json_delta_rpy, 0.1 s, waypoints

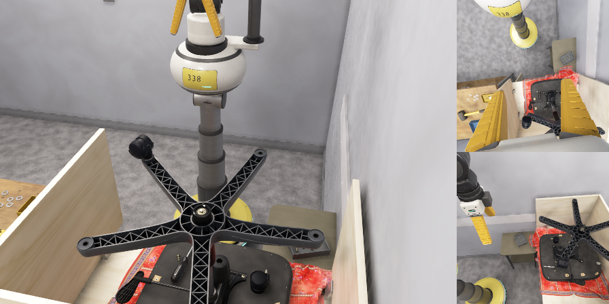R 456 86 1473, 0 0 -100, -5 100 0, 111. Camera 1622 442 1889, -80 -17 -57, -21 98 0

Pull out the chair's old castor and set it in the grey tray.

{"arm": {"position": {"x": 31.3, "y": -12.6, "z": -19.0}, "rotation": {"roll": 0.3, "pitch": 0.6, "yaw": 11.5}, "grip": 0.72}}
